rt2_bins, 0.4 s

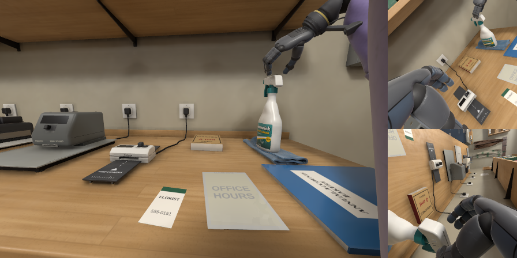R 410 -573 293, 48 -42 -77, 66 75 0, 43, tips 16 11 106, 26 70 107, 7 70 107. L 498 -24 370, 0 0 -100, -49 87 0, 83, tips 17 11 104, 26 -92 107, 7 -92 107. Head -40 9. Camera 238 -61 162, 76 -64 -15, -64 -77 0

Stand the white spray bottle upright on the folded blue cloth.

0 103 159 146 132 133 122 82 128 124 128 128 132 128 128 132 128 128 128 128 128 128 128 0 128 128 128 128 128 128 128 128 128 128 128
